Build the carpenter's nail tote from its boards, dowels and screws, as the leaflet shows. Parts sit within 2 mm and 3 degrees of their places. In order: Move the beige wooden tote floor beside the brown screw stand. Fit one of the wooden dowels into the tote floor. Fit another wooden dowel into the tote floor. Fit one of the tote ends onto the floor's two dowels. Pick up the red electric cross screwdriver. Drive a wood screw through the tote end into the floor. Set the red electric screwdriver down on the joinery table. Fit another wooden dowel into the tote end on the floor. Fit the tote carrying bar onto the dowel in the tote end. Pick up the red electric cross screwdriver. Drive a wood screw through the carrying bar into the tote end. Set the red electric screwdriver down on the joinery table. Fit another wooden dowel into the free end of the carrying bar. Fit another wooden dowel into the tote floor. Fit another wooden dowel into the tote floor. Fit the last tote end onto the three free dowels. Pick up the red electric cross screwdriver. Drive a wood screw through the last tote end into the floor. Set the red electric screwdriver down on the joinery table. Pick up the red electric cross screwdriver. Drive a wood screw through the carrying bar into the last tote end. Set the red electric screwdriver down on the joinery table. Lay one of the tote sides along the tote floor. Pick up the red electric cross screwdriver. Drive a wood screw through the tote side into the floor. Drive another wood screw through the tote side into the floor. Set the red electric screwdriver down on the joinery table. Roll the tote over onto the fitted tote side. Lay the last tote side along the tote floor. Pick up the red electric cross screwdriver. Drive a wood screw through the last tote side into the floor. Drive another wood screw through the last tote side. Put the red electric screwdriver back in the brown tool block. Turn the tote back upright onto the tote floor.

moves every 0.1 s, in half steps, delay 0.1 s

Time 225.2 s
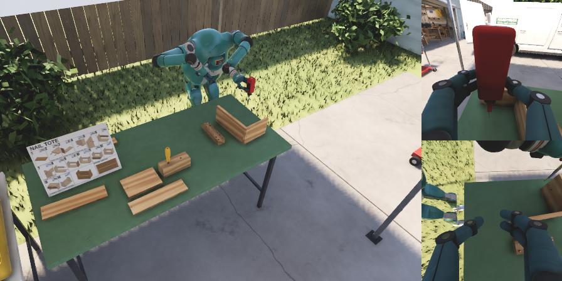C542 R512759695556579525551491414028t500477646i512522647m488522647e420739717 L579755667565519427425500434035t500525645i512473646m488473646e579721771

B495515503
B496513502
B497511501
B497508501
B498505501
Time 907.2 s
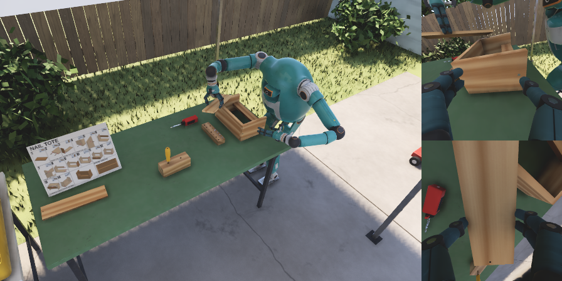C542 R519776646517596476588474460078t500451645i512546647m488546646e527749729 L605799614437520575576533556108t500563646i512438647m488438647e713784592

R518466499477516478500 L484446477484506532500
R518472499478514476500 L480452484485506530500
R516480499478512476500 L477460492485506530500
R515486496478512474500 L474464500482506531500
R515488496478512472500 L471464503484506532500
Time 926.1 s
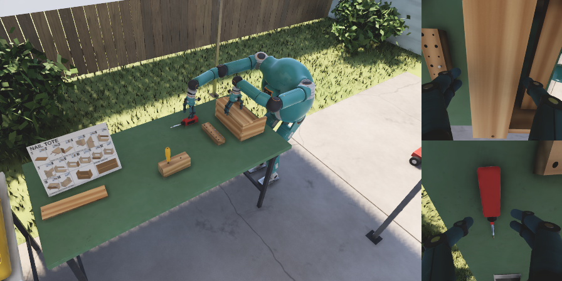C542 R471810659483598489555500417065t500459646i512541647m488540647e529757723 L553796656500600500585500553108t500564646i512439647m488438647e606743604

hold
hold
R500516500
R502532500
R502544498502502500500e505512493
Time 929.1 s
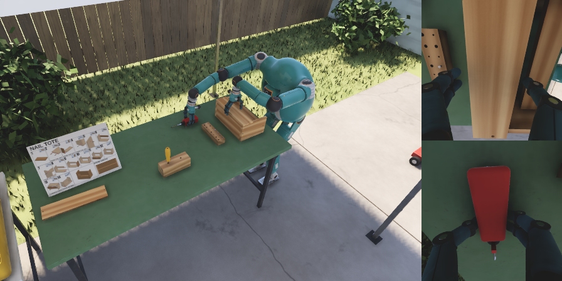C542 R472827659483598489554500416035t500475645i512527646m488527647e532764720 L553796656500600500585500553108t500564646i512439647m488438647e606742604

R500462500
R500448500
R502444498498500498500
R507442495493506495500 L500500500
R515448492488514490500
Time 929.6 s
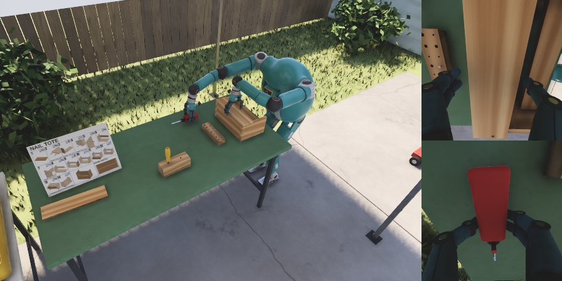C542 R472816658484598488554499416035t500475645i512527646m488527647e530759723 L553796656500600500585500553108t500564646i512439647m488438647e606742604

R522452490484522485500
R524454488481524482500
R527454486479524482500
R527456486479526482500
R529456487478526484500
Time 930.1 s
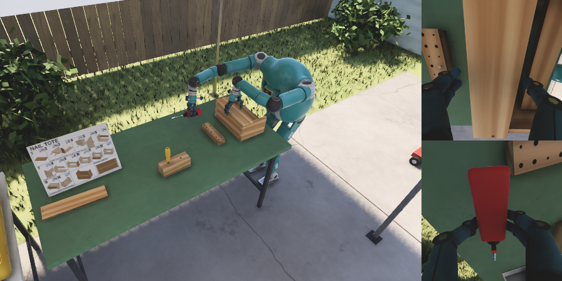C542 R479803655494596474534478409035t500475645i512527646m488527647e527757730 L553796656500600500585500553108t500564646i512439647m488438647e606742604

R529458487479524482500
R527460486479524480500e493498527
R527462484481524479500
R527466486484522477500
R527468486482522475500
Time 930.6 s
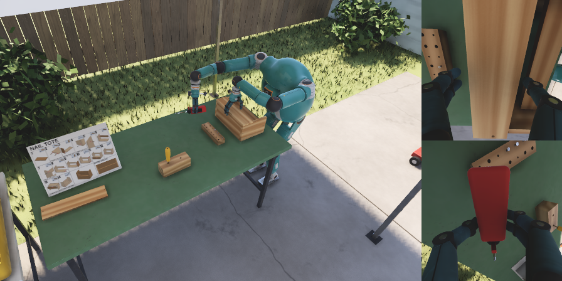C542 R486793651503590457507457410035t500475645i512527646m488527647e525758736 L553796656500600500585500553108t500564646i512439647m488438647e606742604

R526470488482522475500
R526470488484522475500
R527470486484522475500
R529472485484520475500
R529474485484520473500
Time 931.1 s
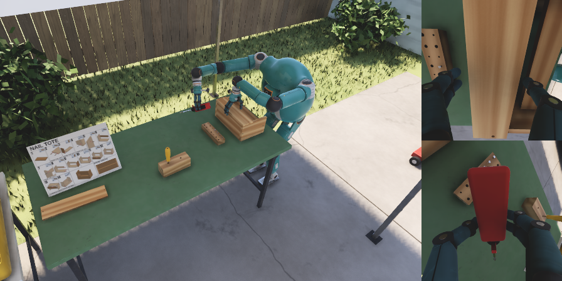C542 R494785647513581442477446419035t500474645i512527646m488527647e525761741 L553796656500600500585500553108t500564646i512439647m488438647e606742604

R527476486485520471500
R527478486485518471500
R527482486487516469500
R527484486487514467500
R527486486487514467500
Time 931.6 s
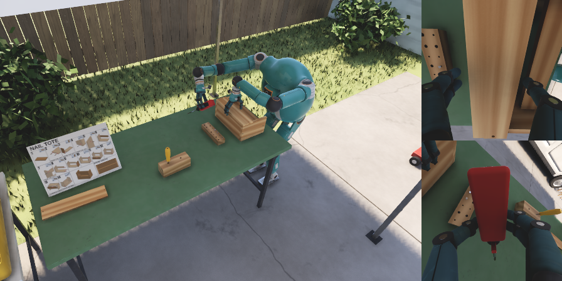C542 R502779643523567430449447432035t500474645i512526646m488527647e526767743 L553796656500600500585500553108t500564646i512439647m488438647e606742604

R529486485489514470500
R529486485489516470500
R527488486487514467500
R527492486490512466500
R527494484490510466500
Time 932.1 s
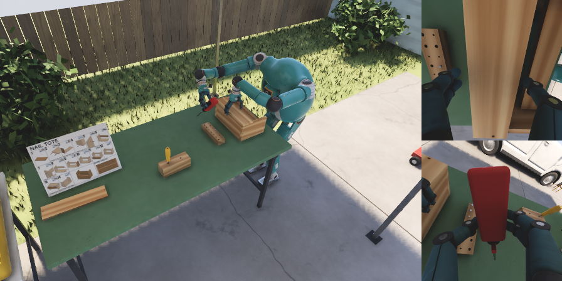C542 R509775639531551420427459446035t500475645i512527646m488527647e528774745 L553796656500600500585500553108t500564646i512439647m488438647e606742604

R527494484492508466500e510524502
R527496486492506464500e510524502
R529498487492506464500
R529502485492508464500
R527500484492508466500
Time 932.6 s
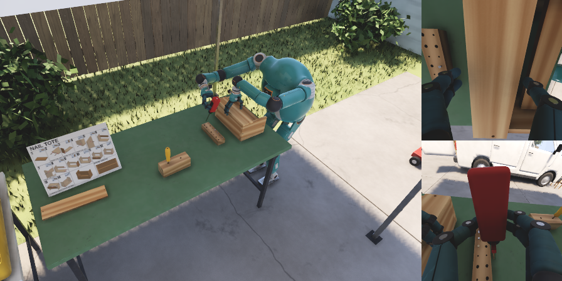C542 R517774635539534414413482454035t500475645i512527646m488527647e531782745 L553796656500600500585500553108t500564646i512439647m488438647e606742604

R524506488491506468500
R520514491492504474500t500538480i500466486m500466485
R513526494496502485500
R505530497
R502522500
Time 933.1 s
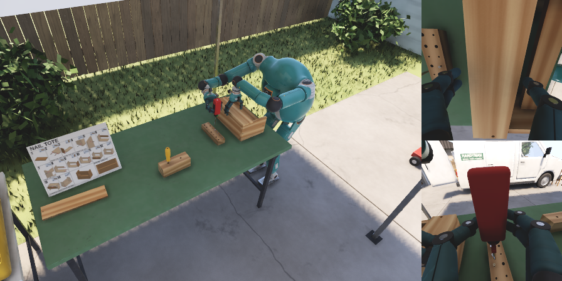C542 R522778632541520411409500458035t500474645i512527646m488527647e535790745 L553796656500600500585500553108t500564646i512439647m488438647e606742604

hold
R500500500
hold
R500500500
R500508502
R500516502
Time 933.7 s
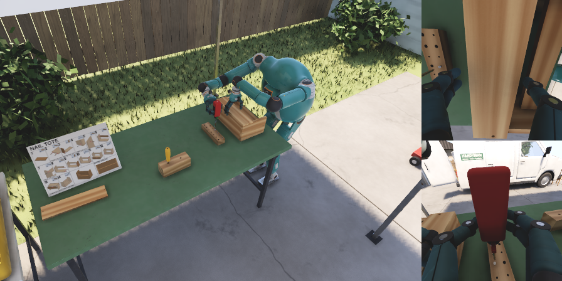C542 R522780632541520411409500458035t500474645i512526646m488527647e536791745 L553796656500600500585500553108t500564646i512439647m488438647e606742604

R500520502
R500516500
R502510498502500500500
R502506498
hold
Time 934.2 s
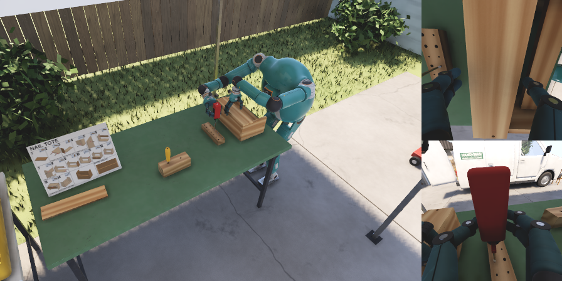C542 R522785632541521411409500458035t500474645i512526646m488527647e537793745 L553796656500600500585500553108t500564646i512439647m488438647e606742604

R500504500
R502506498
R502506500
R500508500
R500512500
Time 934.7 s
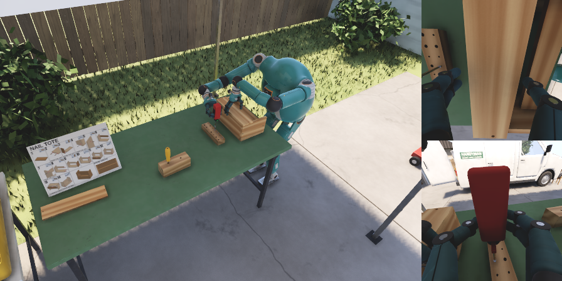C542 R522786632541520411409500458035t500474645i512527646m488527647e537793745 L553796656500600500585500553108t500564646i512439647m488438647e606742604

hold
hold
hold
hold
hold
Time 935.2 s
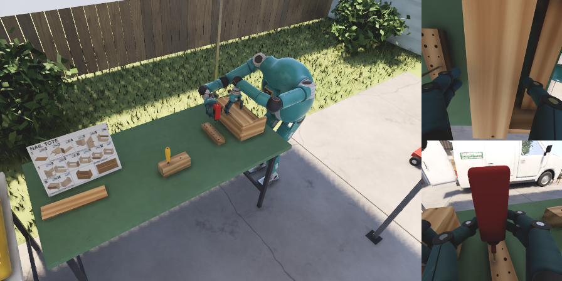C542 R522786632541520411409500458035t500474645i512527646m488527646e537794745 L553796656500600500585500553108t500564646i512439647m488438647e606742604

R498496502
R498486502
R500474500
R500466500
R500468500
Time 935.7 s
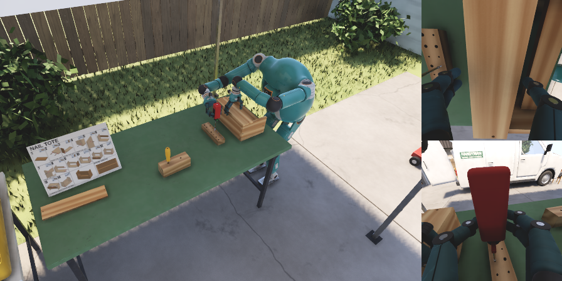C542 R522783632541521411409500458035t500474645i512526646m488527647e536792745 L553796656500600500585500553108t500564646i512439647m488438647e606742604

R500470500
R498470500
R498468500
R500466500
R502470500
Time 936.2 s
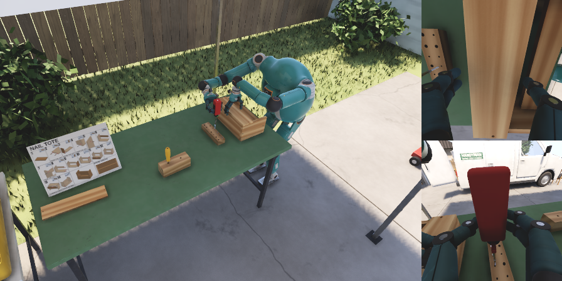C542 R522775632541521411409500458035t500474645i512526646m488527647e534788744 L553796656500600500585500553108t500564646i512439647m488438647e606742604

R500482500
R500492500
hold
hold
R502486513e495492515
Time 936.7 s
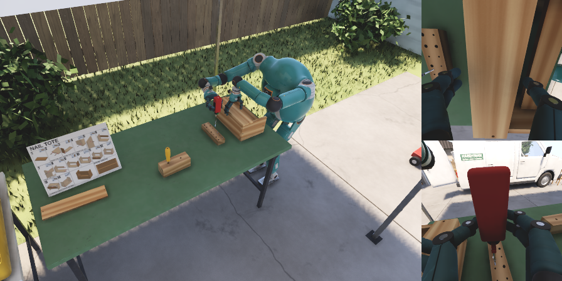C542 R522772632541521411409500458035t500474645i512526646m488527647e533787744 L553796656500600500585500553108t500564646i512439647m488438647e606742604

R505468527e491488529
R509448544e489484541
R513436557498500500500e490480549
R515424565
R517426568
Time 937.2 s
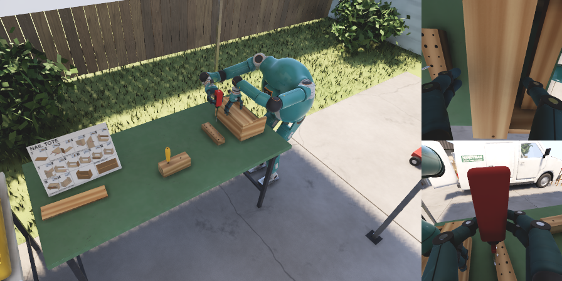C542 R524760642541520411409500458035t500474645i512526646m488527647e531782755 L553796656500600500585500553108t500564646i512439647m488438647e606742604

R516432572
R517434578
R518442584t500538481i500466485m500465484
R519452589
R521464593
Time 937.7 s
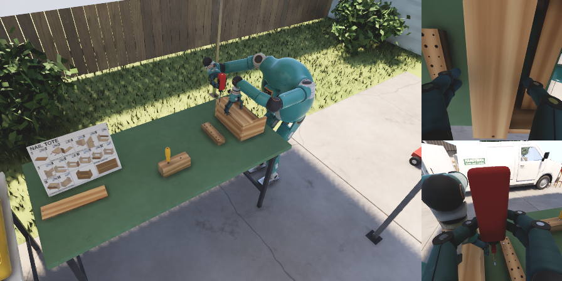C542 R529743663541520411409500458035t500474645i512526646m488526646e531776772 L553796656500600500585500553108t500564646i512439647m488438647e606742604

R522476595
R523490593
R521500589
R515504569
R508504546
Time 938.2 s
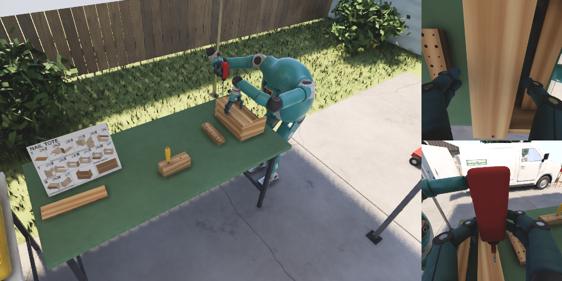C542 R535739688541521411409500458035t500474645i512526646m488526646e538777791 L553796656500600500585500553108t500564646i512439647m488438647e606742604

R505502521
hold
R500500500
hold
hold
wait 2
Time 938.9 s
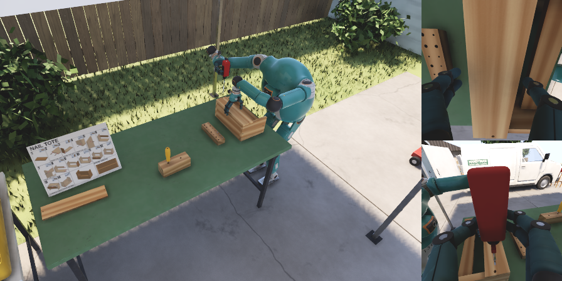C542 R535740692541520411409500458035t500474645i512526646m488526646e540778793 L553796656500600500585500553108t500564646i512439647m488438647e606742604

L500498502
hold
hold
hold
Lt500491500i500507500m500508500
Lt500487500i500511500m500512500
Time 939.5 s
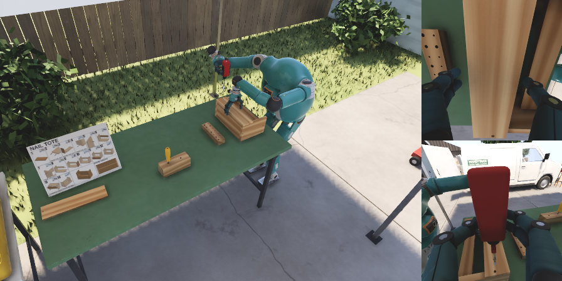C542 R535740692541520411409500458035t500474645i512526646m488526646e540778793 L553796657500600500585500553106t500562646i512440647m488439647e606742604

Li500511500m500511500
Lt500493500i500511500m500511500
Lt500508500i500511500m500511500
Lt500505500i500500499m500501500
Lt500493501i500503500m500504500
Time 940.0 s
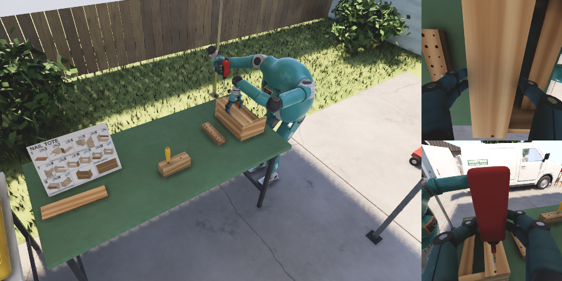C542 R535740692541520411409500458035t500474645i512526646m488526646e540778793 L553796657500600500585500553086t500558646i512455647m488455647e606742604

L502500500t500476499i500516498m500517498
Lt500470497i500521498m500521497
Lt500474497i500521498m500521497
Lt500473496i500522497m500523497
Lt500473497
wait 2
R500512502
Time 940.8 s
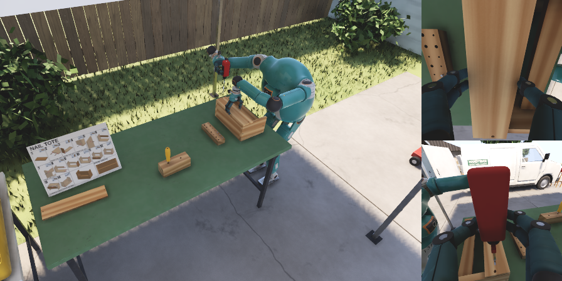C542 R535740692541520411409500458035t500474645i512526646m488526646e540778793 L553796657500600500585500553079t500551645i512455646m488455646e606742604

R499526504
R501530504
R502526502
R502516500
hold
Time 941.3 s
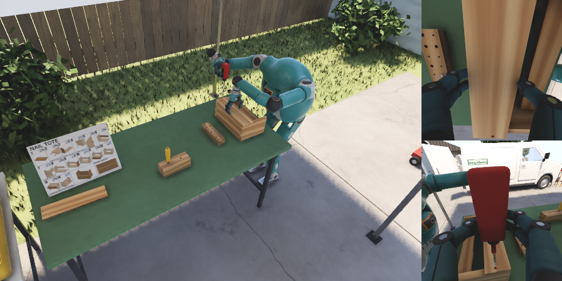C542 R535746693541520411409500458035t500474645i512526646m488526646e542782794 L553796657500600500585500553079t500551645i512455646m488455646e606742604

hold
hold
R500506502502500500500
R500512502
R500516502t500537482
R500514500
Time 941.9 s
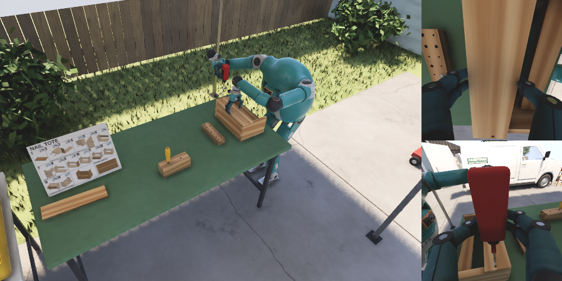C542 R535748693541521411409500458035t500474645i512526646m488526646e543783794 L553796657500600500585500553079t500551645i512455646m488455646e606742604

R500512500
R500508500
R500504498
R500504498
R502504500
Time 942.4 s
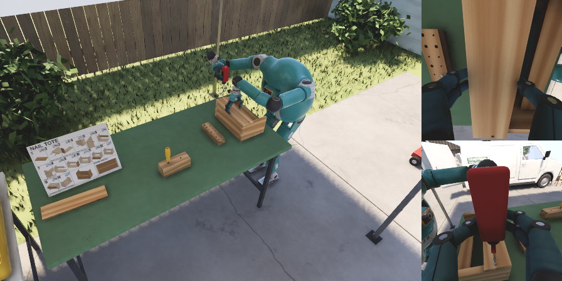C542 R535751693541521411409500458035t500474645i512526646m488526646e544785794 L553796657500600500585500553079t500551645i512455646m488455646e606742604

R502504500
R500504500
R500506500
hold
hold
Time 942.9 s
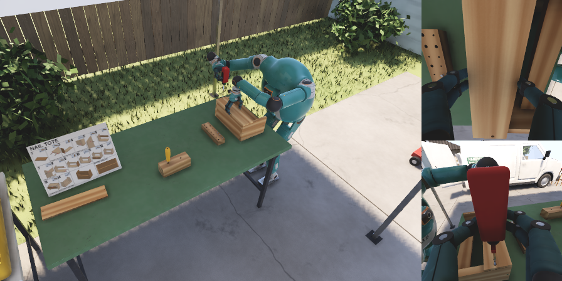C542 R536753693541521411409500458035t500474645i512526646m488526646e545786795 L553796657500600500585500553079t500551645i512455646m488455646e606742604

hold
R500502500
R500504500
R500506500
R500506500
R500504500
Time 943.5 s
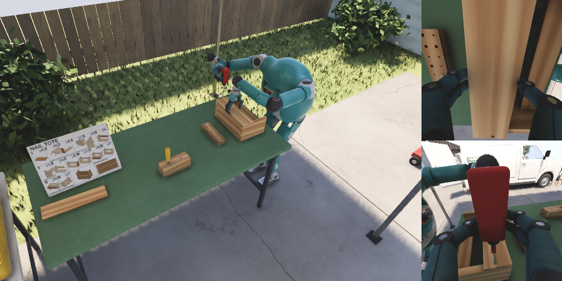C542 R535754693541521411409500458035t500474645i512526646m488526646e545786795 L553796657500600500585500553079t500551645i512455646m488455646e606742604

R500504502
hold
hold
hold
Rt500538482i500466484m500464483
hold
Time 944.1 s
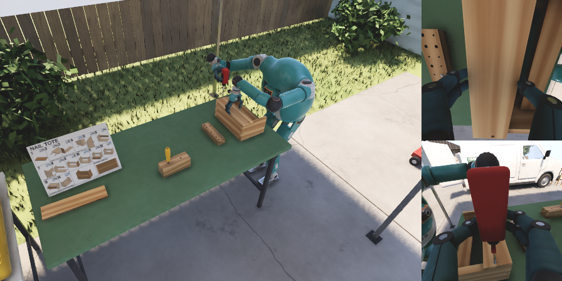C542 R535755693541521411409500458035t500474645i512526646m488526646e545787795 L553796657500600500585500553079t500551645i512455646m488455646e606742604

hold
hold
Rt500540480i500467485
hold
R500500500
R500502500
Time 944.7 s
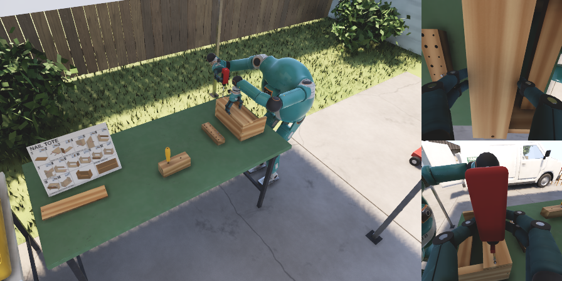C542 R535755693541521411409500458035t500473645i512525646m488526646e545787795 L553796657500600500585500553079t500551645i512455646m488455646e606742604

hold
R500502500
R500504500
R500504500
R500506500
hold
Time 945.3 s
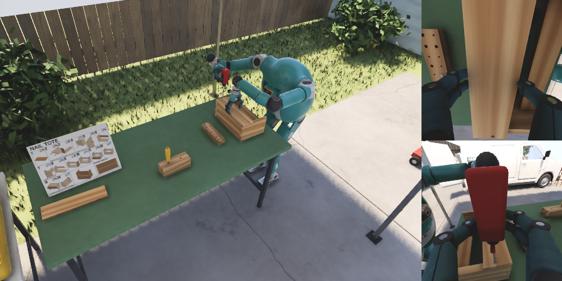C542 R535755693541521411409500458035t500473645i512525646m488525646e546787795 L553796657500600500585500553079t500551645i512455646m488455646e606742604

hold
R500506500
R500508500
hold
hold
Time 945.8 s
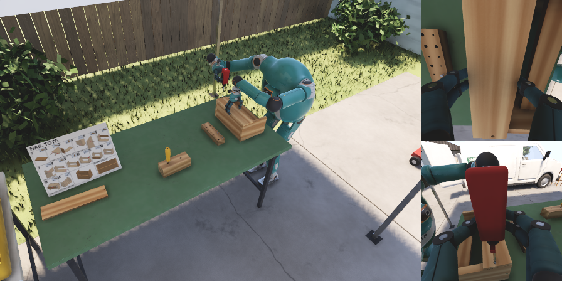C542 R535755693541520411409500458035t500473645i512525646m488526646e546787795 L553796657500600500585500553079t500551645i512455646m488455646e606742604

hold
hold
hold
hold
R500508500
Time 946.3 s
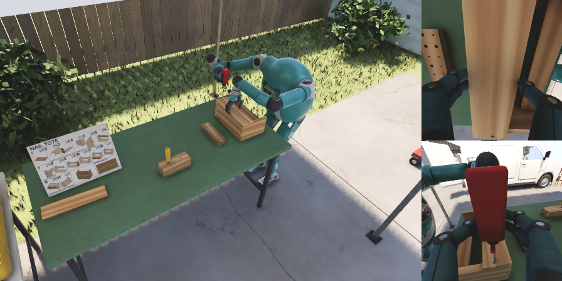C542 R535755693541520411409500458035t500473645i512525646m488526646e546787795 L553796657500600500585500553079t500551645i512455646m488455646e606742604

hold
hold
hold
hold
R500508500
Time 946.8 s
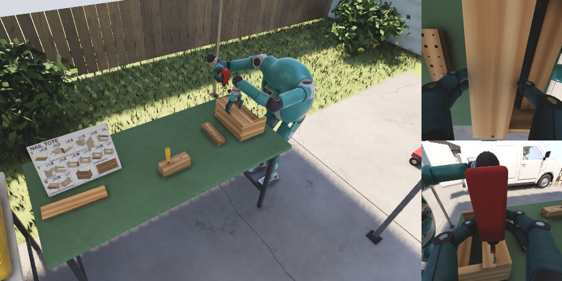C542 R535755693541520411409500458035t500473645i512525646m488526646e546788795 L553796657500600500585500553079t500551645i512455646m488455646e606742604

hold
hold
hold
hold
hold
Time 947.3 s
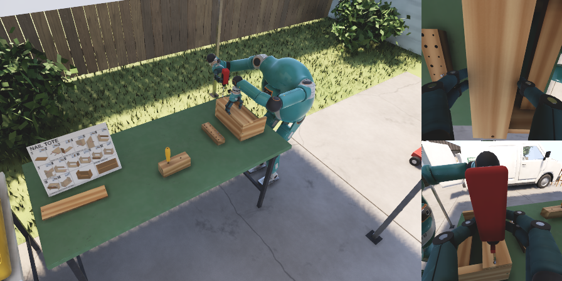C542 R535756693541520411409500458035t500473645i512525646m488526646e546788795 L553796657500600500585500553079t500551645i512455646m488455646e606742604

hold
hold
hold
hold
hold
